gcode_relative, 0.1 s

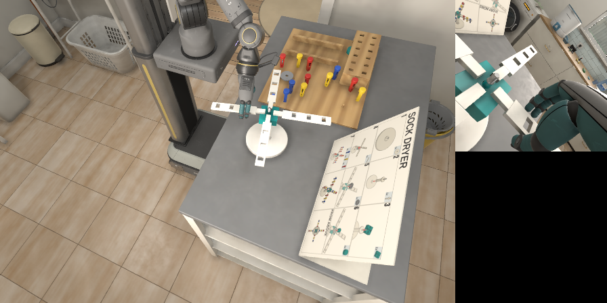R 382 -281 1020, -5 -2 -100, 19 -98 1, 37, tips 11 15 104, 17 63 105, 3 64 106. Base. Camera 595 -787 1717, -26 43 -87, 91 40 -7

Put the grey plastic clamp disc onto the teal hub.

G91 G1 X0.0 Y0.0 Z0.0 A0.0 B0.0 C0.0 S40.9
